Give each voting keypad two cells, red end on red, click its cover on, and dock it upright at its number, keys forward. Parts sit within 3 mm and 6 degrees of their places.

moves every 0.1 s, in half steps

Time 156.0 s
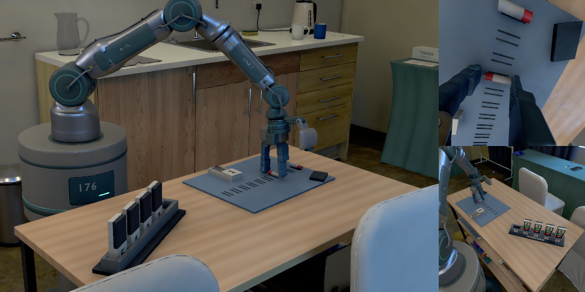C519 R553669681512599489570484430056e472544691

hold
hold
hold
hold
hold
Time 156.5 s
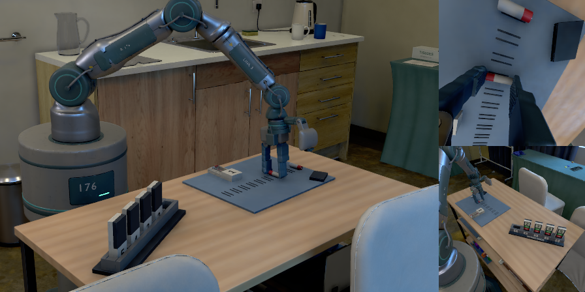C519 R553669681512599489570484430048e472544691

R482474503500500500497
R462450506500500500497
R427436509499502498497
R398444514499504498500
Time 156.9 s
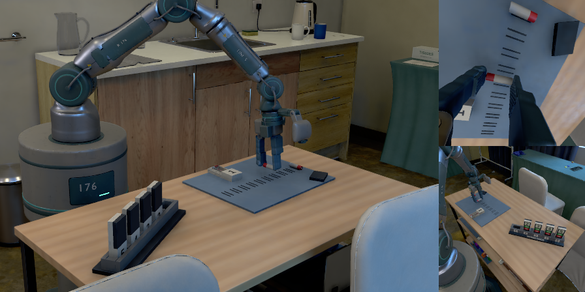C519 R546662682512599489569484430048e465535692

R382468516499504498497
R382492516498504501497
R384512515498504501497
R394516515
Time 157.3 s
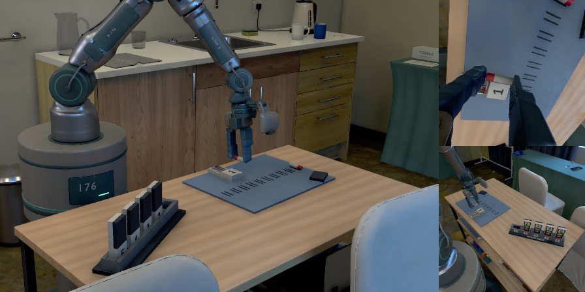C519 R522659685513598487567482428048e452522694

R418514511500502500497
R448508507
R474506502
R491504502
